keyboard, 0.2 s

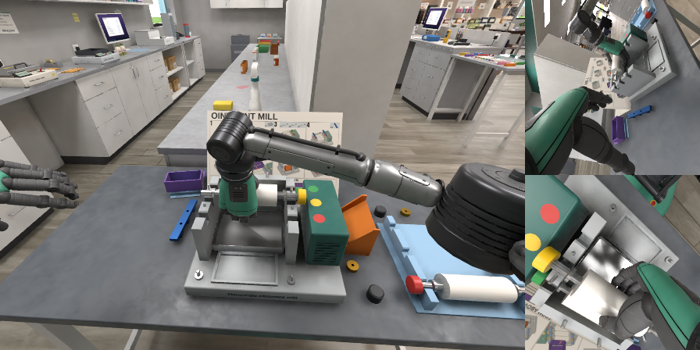R -29 351 416, 3 57 82, -2 82 -57, 42, tips 14 19 124, 21 75 125, 3 76 126, -12 76 122, -27 74 109. L -385 276 280, 6 86 50, -93 23 -28, 96, tips 15 12 123, 21 -106 124, 4 -106 125, -13 -107 122, -28 -104 102. Base. Head 3 30. Camera 1339, 0 58 82, 100 0 0

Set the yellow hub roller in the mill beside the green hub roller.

R> f6 x15
